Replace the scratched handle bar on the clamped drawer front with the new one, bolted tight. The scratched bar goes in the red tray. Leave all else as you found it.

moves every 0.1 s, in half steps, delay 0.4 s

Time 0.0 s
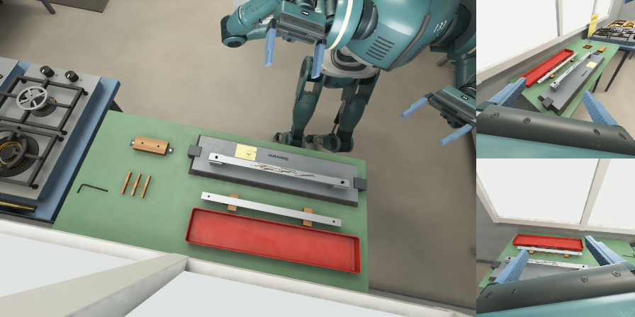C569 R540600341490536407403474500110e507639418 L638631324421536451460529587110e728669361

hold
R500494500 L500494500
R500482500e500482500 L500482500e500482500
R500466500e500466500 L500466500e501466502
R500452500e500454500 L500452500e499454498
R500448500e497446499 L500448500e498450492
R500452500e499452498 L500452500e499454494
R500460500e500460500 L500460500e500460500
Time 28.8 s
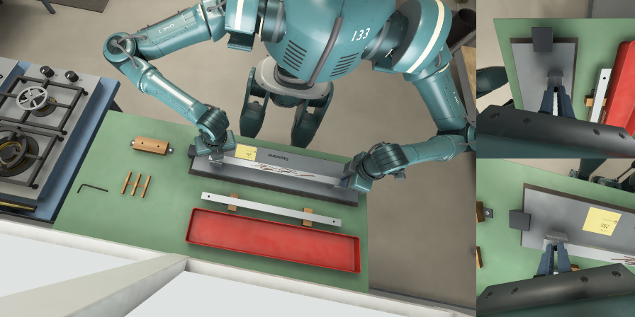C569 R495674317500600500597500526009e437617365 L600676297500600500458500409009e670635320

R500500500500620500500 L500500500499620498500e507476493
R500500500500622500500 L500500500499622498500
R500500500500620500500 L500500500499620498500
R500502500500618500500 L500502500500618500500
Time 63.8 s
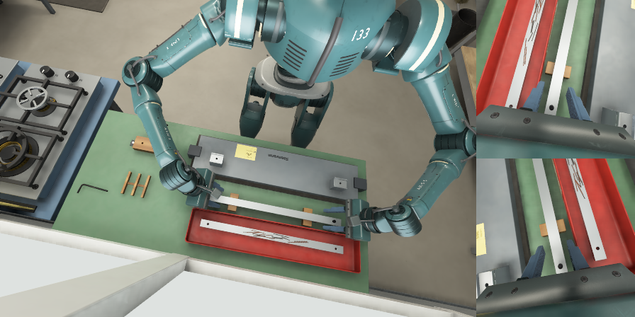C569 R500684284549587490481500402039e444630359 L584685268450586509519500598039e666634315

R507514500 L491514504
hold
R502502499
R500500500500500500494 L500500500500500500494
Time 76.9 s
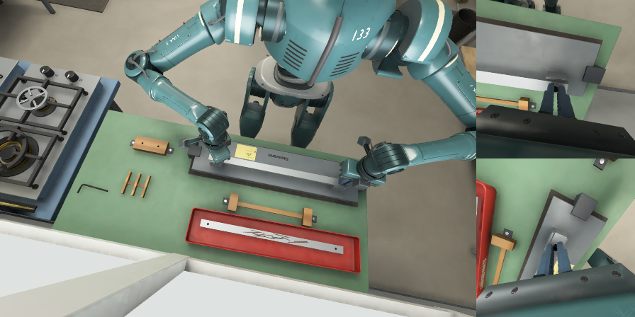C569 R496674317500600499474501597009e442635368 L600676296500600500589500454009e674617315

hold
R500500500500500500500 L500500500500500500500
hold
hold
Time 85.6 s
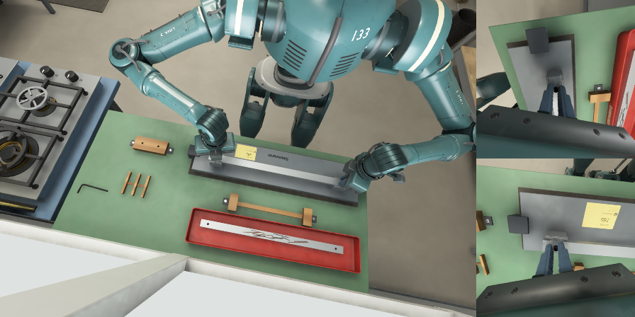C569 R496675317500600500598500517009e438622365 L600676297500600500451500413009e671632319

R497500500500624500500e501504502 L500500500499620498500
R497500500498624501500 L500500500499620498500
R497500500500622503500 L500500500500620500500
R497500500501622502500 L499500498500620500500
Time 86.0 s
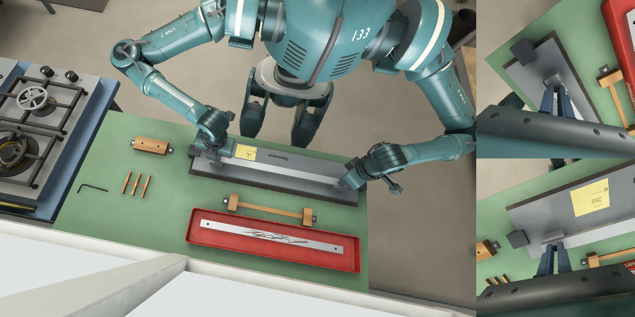C569 R496675317500600500588500453009e438624366 L600676297500600500407500464009e672629318

R497500500500622500500 L497500500499620498500
R497500500500624500500 L497500500499620498500
R497500500501622502500 L497500500500620500500
R497500500501622502500 L498500501500620500500
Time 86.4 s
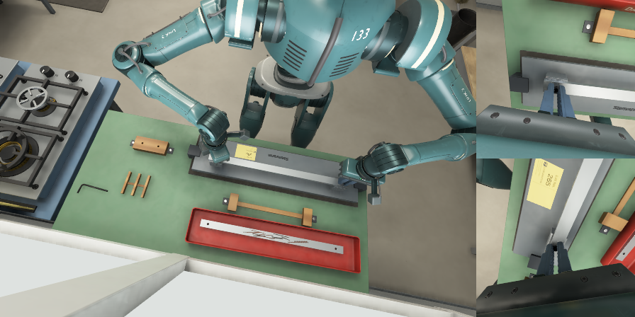C569 R496675317500600500519500402009e439625366 L600676297500600500413500549009e673626317

R497500500500622503500 L498500501500620500500
R496500501500620503500 L498500501500620500500e502482496
R497500502498620501500 L497500502500620500500
R497500502500620500500 L497500502500620500500
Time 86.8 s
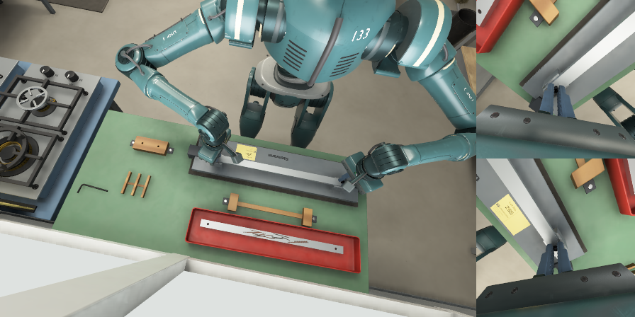C569 R496675317500600500435501424009e439628367 L601676297500600500484500599009e673623316

R498500501501620502500 L497500502500620500500
R498500501501620502500 L498500501500620500500
R498502501501620502500 L498500501500620500500
R498502501501620502500 L498500501500620500500
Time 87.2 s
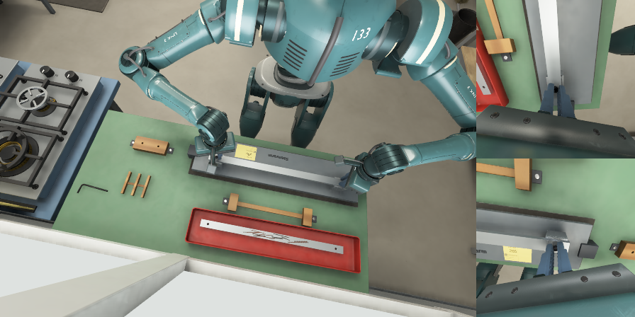C569 R496675317500600499400501504009e440630368 L601676296500600500567500574009e673620315

R497502502500620500500e505512504 L497500502499620498500
R497502502500612500500 L498500501499612498500
R497502502501570502500 L498500501500570500500
R498502501501526502500 L498500501500526500500
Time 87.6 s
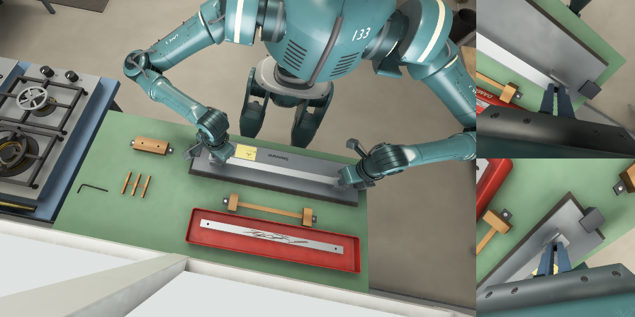C569 R496675317500600500440500580009e442634368 L600676296500600500600500495009e673618315

hold
hold
R498502501500450500510 L498500501501450502510e503496500
R498500501500400500506 L498500501501402502506
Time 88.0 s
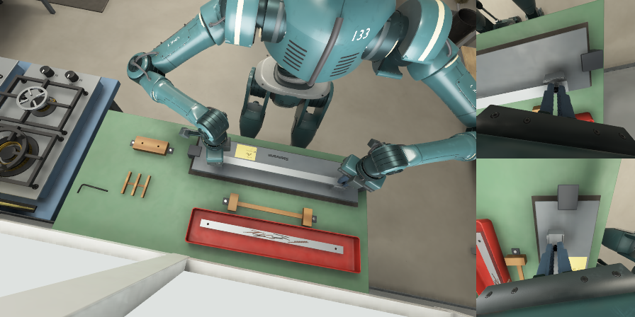C569 R496675317500600500500500600009e443636369 L600676296500600500577500436009e673617314

R498500501500380500500 L500500500501382502500
R500500500500380500500 L500500500500380500500
R500500500500380500500 L500500500500380500500
R500500500500380500500 L500498500501378502500
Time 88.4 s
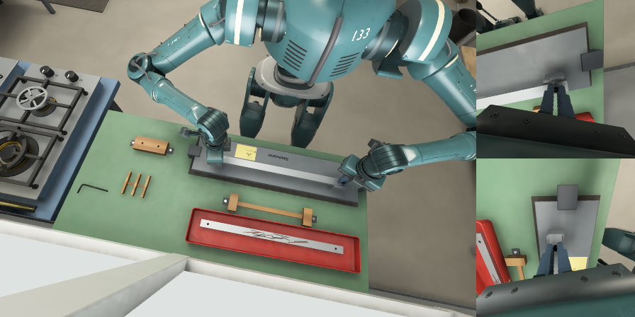C569 R495675317500600500477500597013e442635368 L600676297500600500590500456016e673617314

R500498500500382500500 L502498499501380502500
R502498499500380500500 L502500499501380502500
R500498497500380500500 L500500500500380500500
R499500498500380500500 L500498500500380500500
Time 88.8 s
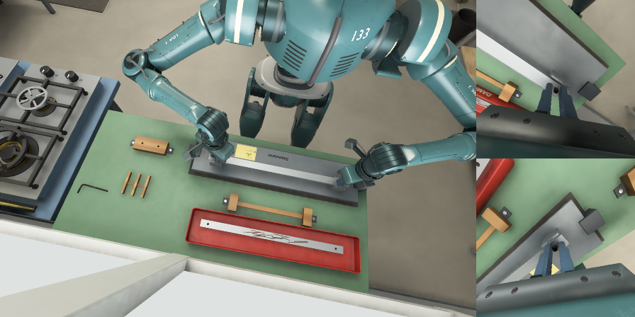C569 R495675317500600500410500543015e440631368 L600676297500600500591500542015e673620315

R498500501502380499500 L500498500501380502500e500506503
R500500500502380499500 L500500500501380502500
R500500500500380500500 L500500500500380500500
R500500500499380498500 L500500500500380500500
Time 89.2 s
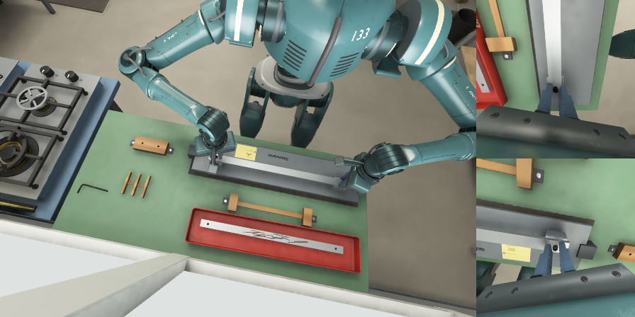C569 R495675317500600500410499457015e439628367 L600676297500600500524500597015e673623316

R500500500500380500500 L500500500501380502500
R500500500500382500500 L500500500501380502500
R500500500500380500500 L500502500501380502500
R500500500502380499500 L500500500500380500500
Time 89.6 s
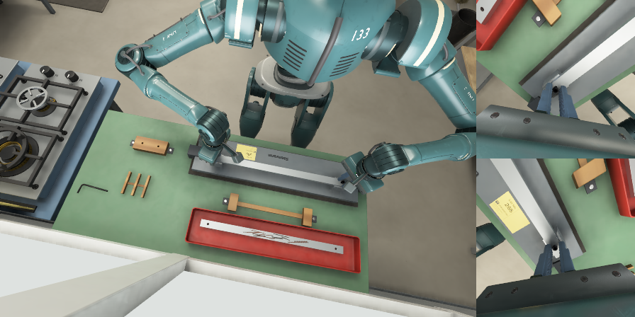C569 R495675317500600500477500403015e439626367 L600676297500600500439500580015e673625317

R500500500502380499500 L500500500500380500500e497508502
R500500500500380500500 L500500500501380502500
R500500500500380500500 L500500500501380502500
R500500500500388500485 L501500502502388499485
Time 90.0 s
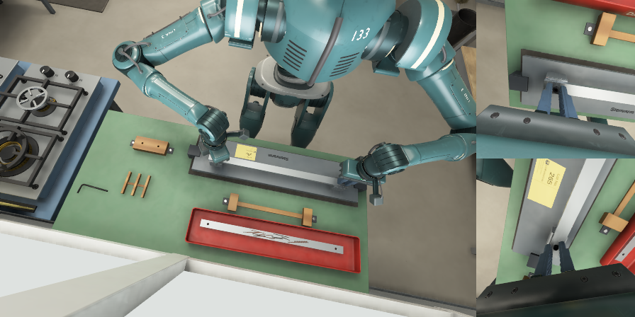C569 R495675317500600500561500421015e438624366 L600676297500600500400500503015e672628318

R500500500500430500500 L500500500500430500500
R500500500500484500500 L500500500500484500500
R497500500500546500500 L500500500500546500500
R497500500500594500500 L500500500500594500500
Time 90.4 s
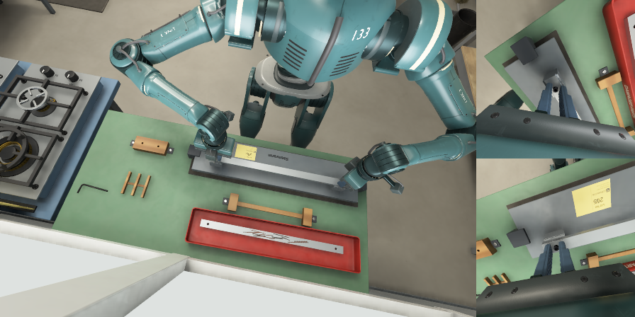C569 R495675317500600500600500497015e438622366 L600676297500600500434500424015e672631319

R497500500501618502500 L500500500499616498500
R497500500501622502500 L500500500499620498500
R497500500498622501500e500504503 L500500500499620498500
R497500500498622501500 L498500501499618498500
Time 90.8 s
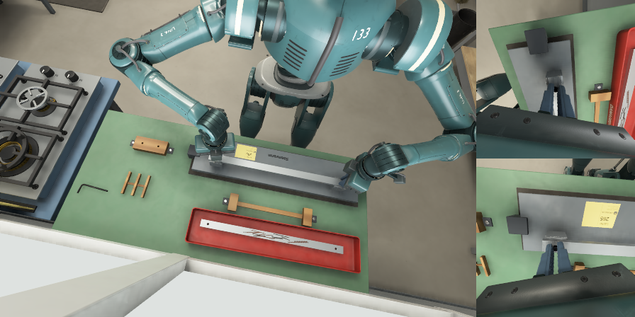C569 R496675317501600500600499495009e438622366 L600676297500600500431500427009e672630319

R497500500501622502500 L498500501499618498500
R497500500501622502500 L498500501500620500500e504480495
R497500500500622500500 L498500501500620500500
R497500500498622501500 L498500501500620500500
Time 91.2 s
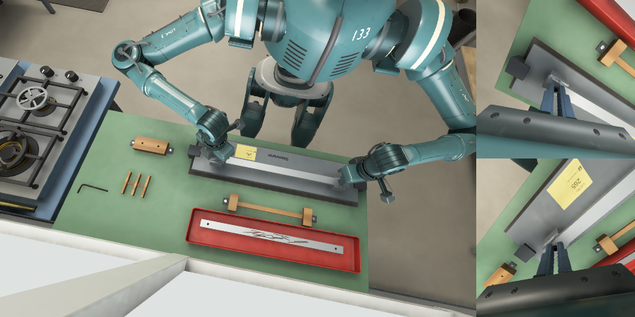C569 R496675317500600499559499419009e438624366 L600676297500600500400500507009e672627317

R497500500500622503500 L498500501500620500500
R497500500501622502500 L498500501499620498500
R497500500500622500500 L498500501499620498500
R497500500498620501500 L498500501500620500500
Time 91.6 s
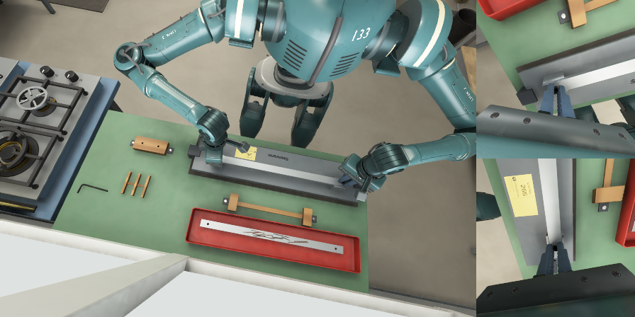C569 R496675317501600500474500403009e439626367 L600676297500600500443500582009e673624317

R497500500500622503500 L498502501500622500500
R498500501501620502500 L498502501500620500500
R498500501500620500500 L498502501500620500500e501482494
R498500501498620501500e502508503 L498502501499620498500
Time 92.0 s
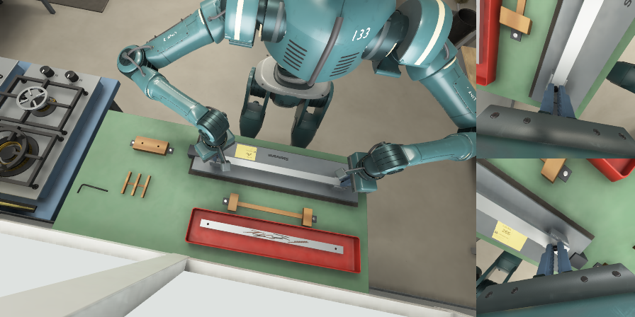C569 R496675317500600500408500460009e440629367 L600676297500600500528500596009e673622316

R498500501501620502500 L498502501499620498500
R498500501501620502500 L498502501500620500500
R497500502501620502500 L498502501500618500500
R497500502500612500500 L498502501499612498500
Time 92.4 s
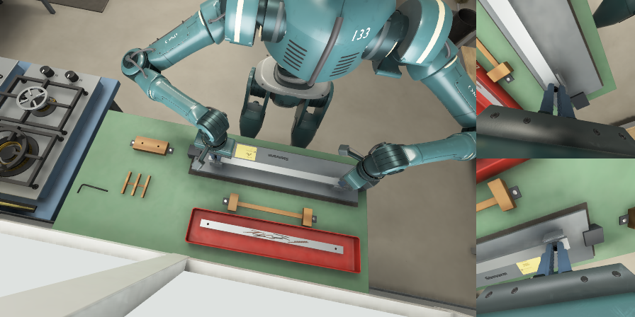C569 R496675317501600500412501547009e441632368 L600676296500600500592500538009e674618315

R498500501500570500500 L498502501499570498500
R498500501501526502500 L498502501500526500500
hold
hold
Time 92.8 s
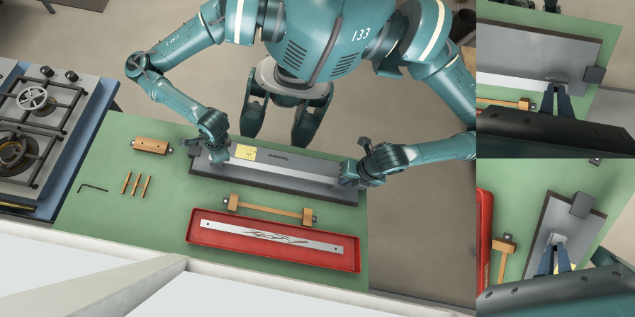C569 R496675317500600500480500598009e442635369 L600676296500600500588500453009e674617314

L500500500500500500500
hold
hold
hold
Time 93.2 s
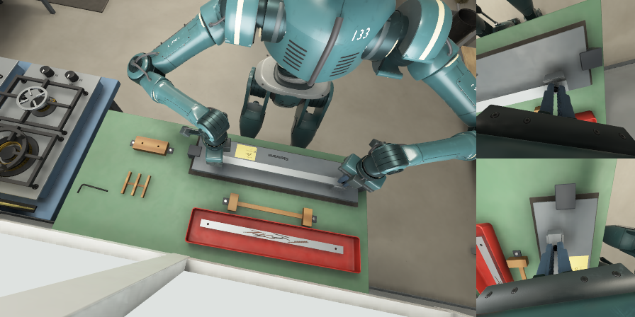C569 R496675317500600500501500600009e443636368 L600676296500600500576500435009e674616314

R497500502500450500510 L498500501501450502510
R498500501500400500506 L498500501501400502506
R500500500500380500500 L498502501501380502500
R500500500500378500500 L500502500503380500500
R500500500500380500500 L500500500503380500500
R500500500500380500500 L500498500500380500500
R500498500500380500500 L500498500500380500500
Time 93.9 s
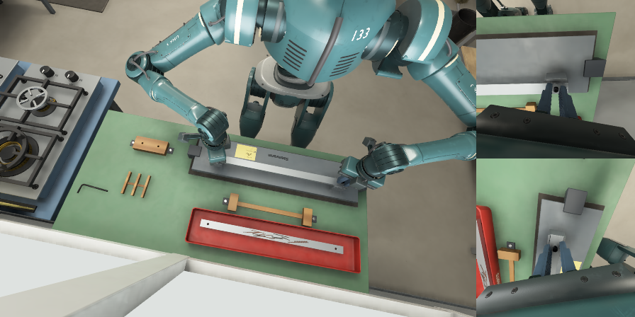C569 R495675317500600500456500590015e441633368 L600676297500600500597500477015e674618315

R500498500502380499500 L500500500500380500500
R500500500502380499500 L502500499500380500500e501504502
R499500498500380500500 L502500499501380502500
R500498500499382498500 L500498500501380502500
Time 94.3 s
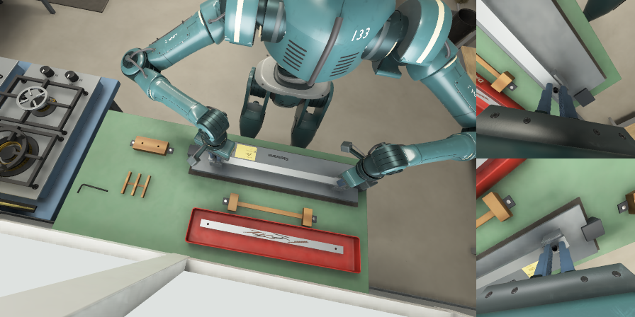C569 R495675317500600500402500522015e440630367 L600676297500600500579500561015e673621316

R502498499499380498500 L500500500501380502500
R500500500500380500500 L500500500500380500500
R500500500500380500500 L500500500500380500500
R500500500500380500500 L500500500500380500500
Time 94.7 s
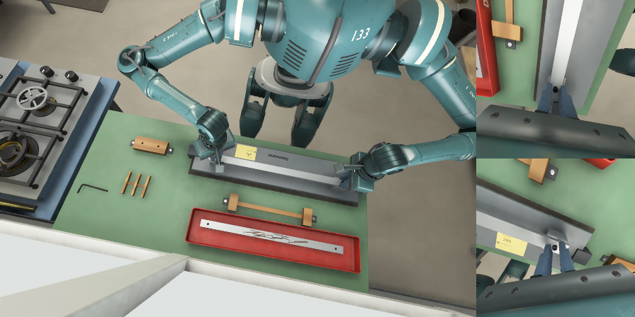C569 R495675317500600500421500438015e439627367 L600676297500600500502500600015e673623316

R500500500500380500500 L500500500501380502500
R500500500500380500500 L500500500501380502500
R500500500500380500500 L500502500500380500500
R500500500500380500500 L500500500500380500500e497510502
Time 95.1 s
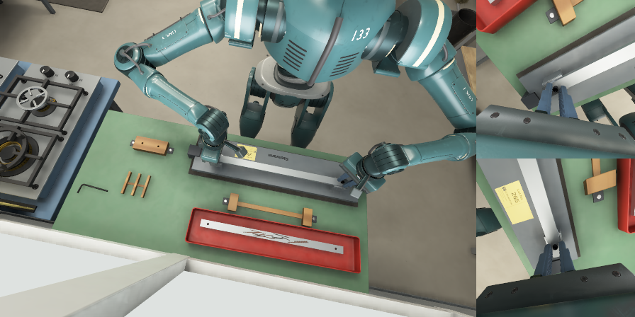C569 R495675317500600500499500400015e438625366 L600676297500600500424500564015e673626317

R500500500500380500500 L500500500501380502500
R500500500500380500500 L500500500501380502500
R500500500500388500485 L500500500500388500485
R500500500500430500500 L500500500500430500500
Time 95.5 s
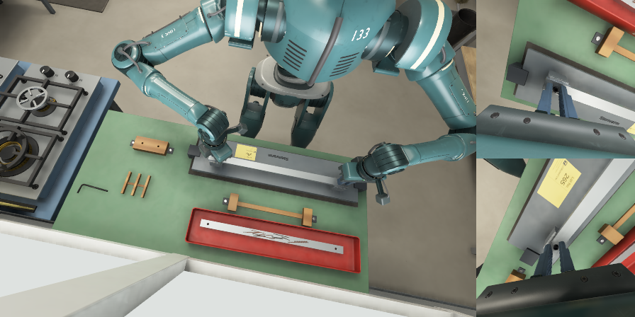C569 R495675317500600499577500436015e438623366 L600676297500600500402500481015e672629318

R500500500500482500500 L500500500500484500500
R497500500501546502500 L500500500500546500500
R497500500501594502500 L500500500500594500500
R497500500500616500500 L500502500499614498500
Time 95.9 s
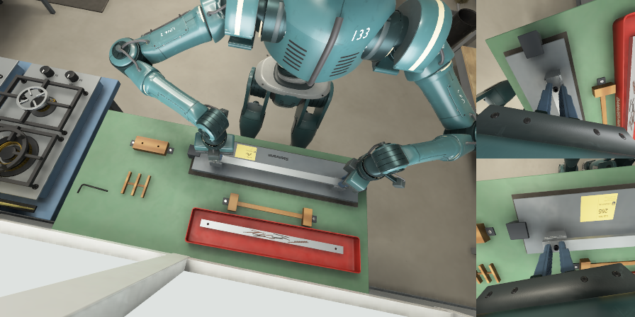C569 R496675317501600499599499513010e437622366 L600676297500600500447500415010e671632319

R497500500500622500500e501502502 L498502501499618498500
R497500500501622502500 L498502501499620498500
R497500500501622502500 L498502501500620500500
R497500500501622502500 L498502501500620500500
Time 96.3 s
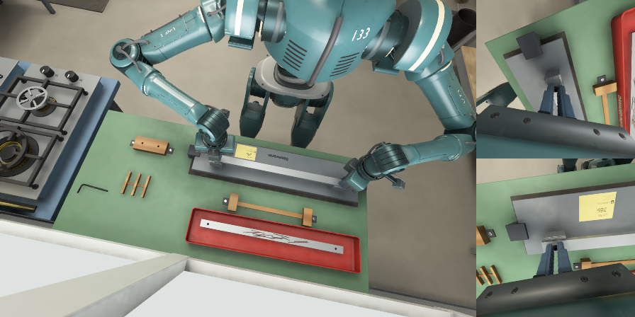C569 R496675317500600500596500473009e438623366 L600676297499600500417499444009e672630318

R497500500498622501500 L498502501499620498500
R497500500498622501500 L498502501499620498500e503482493
R497500500501622502500 L498502501500620500500
R497500500501622502500 L498502501500620500500
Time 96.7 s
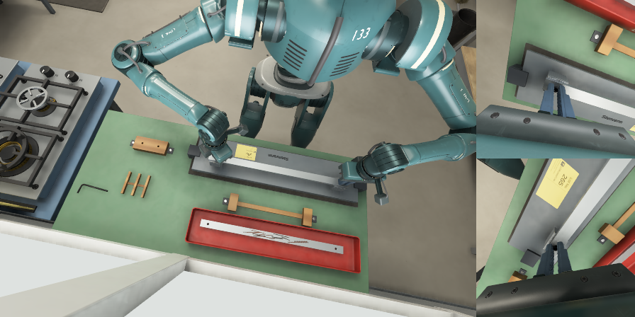C569 R496675317500600500539500408009e438624366 L600676297500600500404500529009e673627318

R497500500501622502500 L498502501499620498500
R497500500498622501500 L498502501499620498500
R497502500498622501500 L498502501500622500500
R497502500501620502500 L498502501500620500500
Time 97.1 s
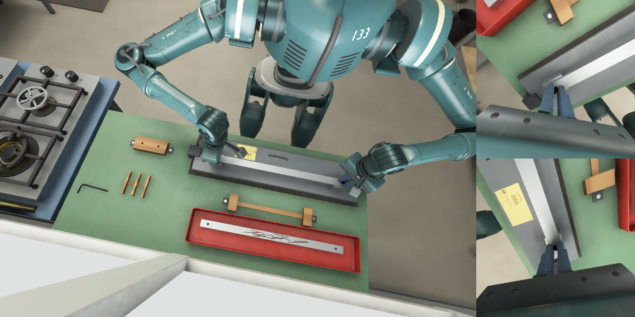C569 R496675317500600500453500412009e439627367 L600676297500600500462500593009e673623316

R497502500501620502500 L498502501499620498500
R497502500500620503500 L498502501499620498500
R497502500500620503500e502510503 L498502501502620499500
R498502501500622500500 L498502501502620499500
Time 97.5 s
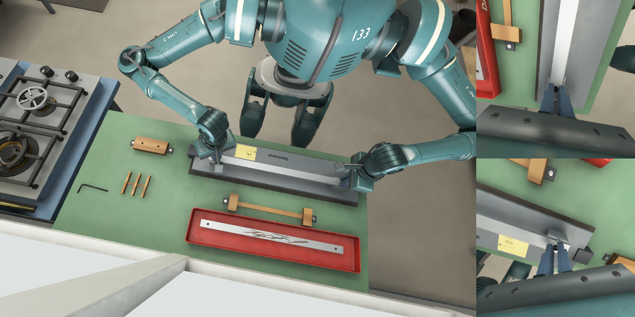C569 R496675317500600500402500482009e440630367 L600676297500600500549500587009e673621316

R498502501500620500500 L498502501500620500500e502484496
R498502501501620502500 L498502501499620498500
R497502502501612502500 L498502501499612498500
R497502502501570502500 L498502501500570500500
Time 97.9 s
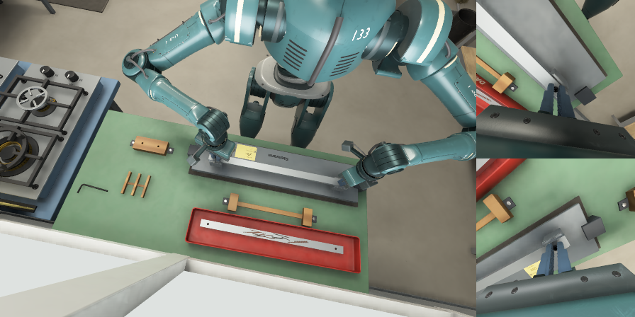C569 R496675317500600500424500565009e441632368 L600676297500600500599500517009e673619315

R497502502501526502500 L498502501500526500500
hold
hold
R500500500500500500500 L500500500500500500500
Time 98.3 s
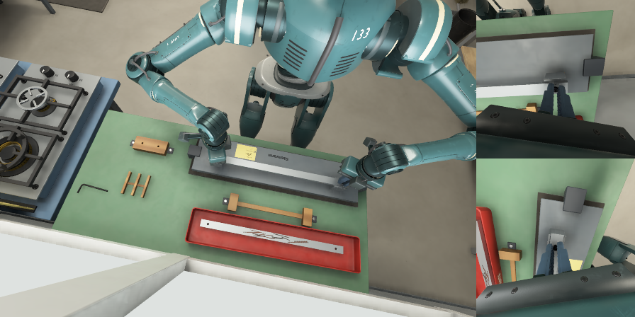C569 R496675317500600500496500600009e443636369 L600676297500600500579500439009e673617314

hold
hold
hold
R498500501500448500510 L498500501501448502510
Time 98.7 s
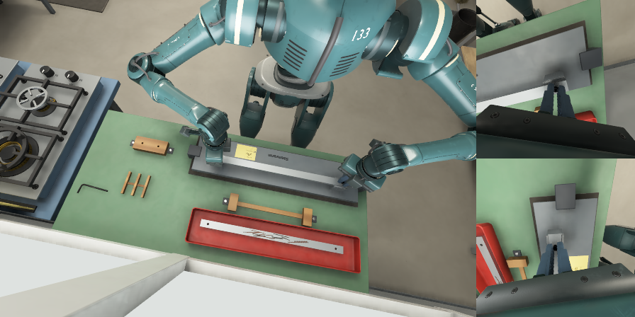C569 R496675317500600500502500600009e443636368 L600676297500600500576500435009e673617314

R497502502500400500506 L498500501501400502506
R497500500500382500500 L498502501501382502500
R500500500500380500500 L500500500500380500500
R502500499500380500500 L500500500500380500500
R500500500500380500500 L500500500501380502500
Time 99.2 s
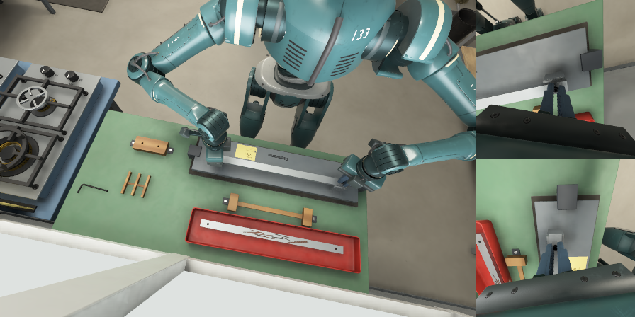C569 R495675317500600500477500597017e442634368 L600676297500600500590500456016e674618315

R500498500500380500500 L500500500501380502500
R500498500500380500500 L502500499500380500500e501504502
R500500500500380500500 L500500500500380500500
R500500500502382499500 L500498500501380502500
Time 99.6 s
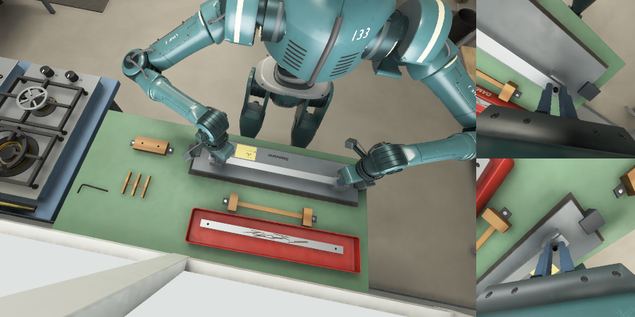C569 R495675317500600500410500543015e440631368 L600676297500600500591500542015e673621315

R500500500502380499500 L500500500501380502500
R499500498499380498500 L500500500501380502500
R500500500500380500500 L500500500500380500500
R500498500500382500500 L500500500500382500500
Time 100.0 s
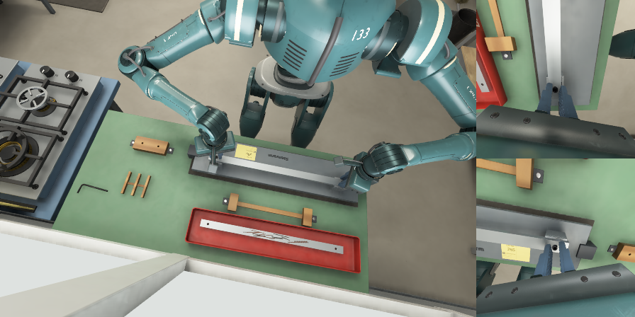C569 R495675317500600500410500457015e439628367 L600676297500600500524500597015e673622316

R502500499500380500500 L499500498501382502500
R500500500500380500500 L500500500501380502500
R500500500502380499500 L500500500500380500500
R500500500502380499500 L500500500500380500500e497510502
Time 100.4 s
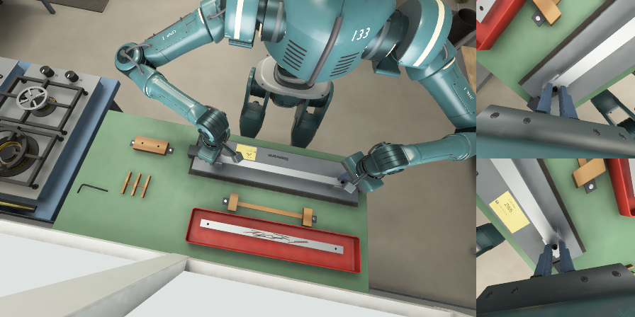C569 R495675317500600500477500403015e439626366 L600676297500600500439500580015e673625317

R500500500500380500500 L500500500501380502500
R500500500500380500500 L502500499501380502500
R500500500500380500500 L500500500500380500500
R500500500500390500485 L500500500500388500485
